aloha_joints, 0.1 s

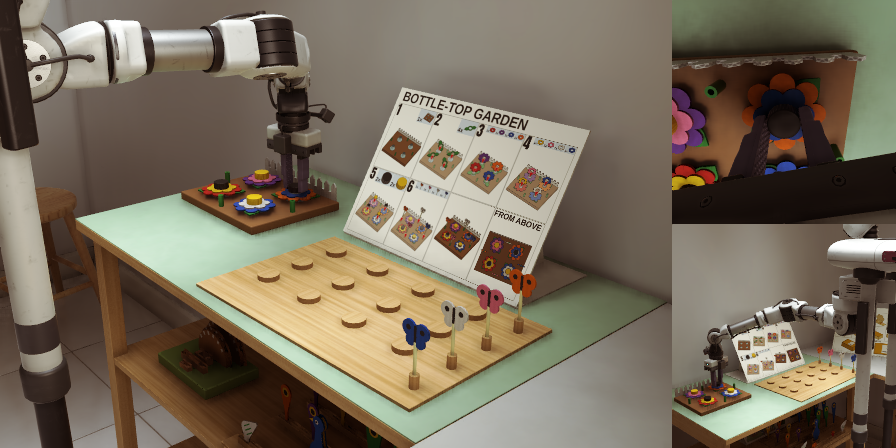R joints 25 89 -111 67 -84 70 -137, 865 68 53, 1 -1 -100, -4 -100 1, 31. Torso joints 679. Base. Camera -360 -993 601, 73 57 -37, 61 -79 0
[0.443, 1.553, -1.931, 1.166, -1.458, 1.229, -2.396, 0.28, 0.679, 0.000, 0.000, 0.000]

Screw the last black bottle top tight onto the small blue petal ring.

[0.442, 1.554, -1.932, 1.165, -1.457, 1.229, -2.361, 0.25, 0.679, 0.000, 0.000, 0.000]
